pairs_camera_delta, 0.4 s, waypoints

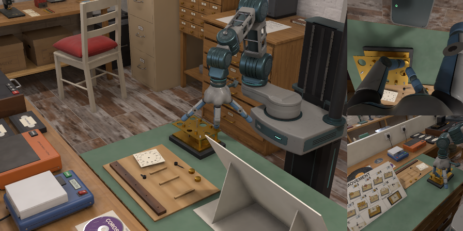R 163 28 1635, 1 88 47, -7 47 -88, 10, tips 0 -14 157, 124 0 138, 0 14 157, -124 0 138. Base. Camera 1725, -1 -88 -47

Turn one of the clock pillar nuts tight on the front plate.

position x=+0 y=+0 z=+0 rotation rx=-0.1 ry=-45.7 rz=-23.8 grip=+1 thumb thumb_x=+0 thumb_y=+0 thumb_z=+0 index index_x=+0 index_y=+0 index_z=+0 middle middle_x=+0 middle_y=+0 middle_z=+0 ring ring_x=+0 ring_y=+0 ring_z=+0 | base forward=+0 left=+0 turn_left=+0.0
